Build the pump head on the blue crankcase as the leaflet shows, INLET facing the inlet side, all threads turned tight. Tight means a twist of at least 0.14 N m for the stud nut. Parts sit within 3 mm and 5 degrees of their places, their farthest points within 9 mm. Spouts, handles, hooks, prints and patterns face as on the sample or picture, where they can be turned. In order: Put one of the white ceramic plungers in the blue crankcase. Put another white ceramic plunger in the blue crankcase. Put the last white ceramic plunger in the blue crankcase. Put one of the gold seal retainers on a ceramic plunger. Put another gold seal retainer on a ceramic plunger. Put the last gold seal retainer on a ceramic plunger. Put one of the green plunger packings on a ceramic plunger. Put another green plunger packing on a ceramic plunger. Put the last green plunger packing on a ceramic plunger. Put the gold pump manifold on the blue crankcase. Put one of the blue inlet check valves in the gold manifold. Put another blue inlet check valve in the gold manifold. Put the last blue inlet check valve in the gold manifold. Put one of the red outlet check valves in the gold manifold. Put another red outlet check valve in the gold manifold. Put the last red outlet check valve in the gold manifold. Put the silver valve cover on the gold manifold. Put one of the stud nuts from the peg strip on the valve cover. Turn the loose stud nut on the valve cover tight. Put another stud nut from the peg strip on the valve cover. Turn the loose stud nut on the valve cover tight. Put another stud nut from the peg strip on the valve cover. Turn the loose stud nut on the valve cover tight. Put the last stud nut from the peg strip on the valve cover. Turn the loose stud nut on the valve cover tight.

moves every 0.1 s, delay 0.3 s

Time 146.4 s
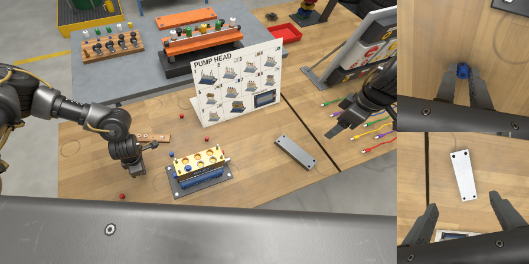C560 R608625322500600501424500434076e644532280 L442681307500600500534500406017e392577317 E503560

L500494500
L500486500
L500473500
L501462499
L505450499e505463512
L511443499e513456516
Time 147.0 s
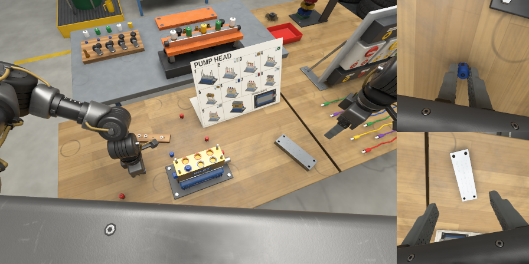C560 R608625322500600501424500434076e644532280 L442679307500600500534500406016e392575318 E503560

L520441498e524453519
L528444497e535455519
L537449497e546456520
L545456496e554461517
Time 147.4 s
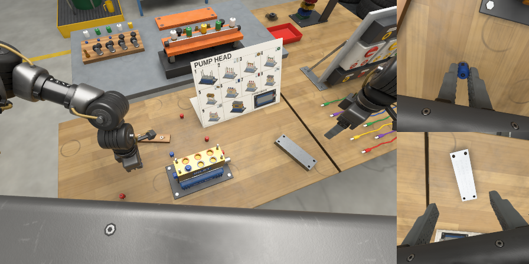C560 R608626322500600501424500434076e645532280 L445660306500600501534500406016e393561322 E503560

L553465495e562467514
L557474495e566475509
L561484495e564485506
L561494495e563496501
